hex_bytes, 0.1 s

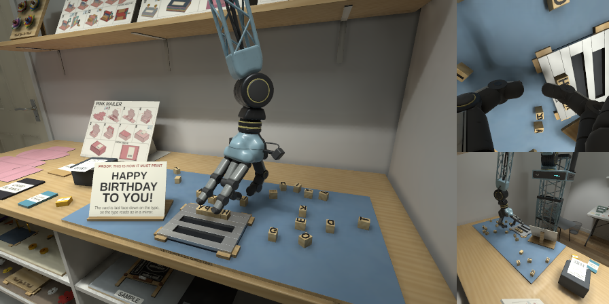R 32 315 563, -10 99 -10, -72 -14 -68, 26, tips 0 -26 157, 30 124 157, 0 24 160, -30 123 159. Camera 374, -1 31 95, 100 3 0

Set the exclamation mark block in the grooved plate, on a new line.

7C46C37DD8017B9A1ED398008008008008008008008008008008107EB
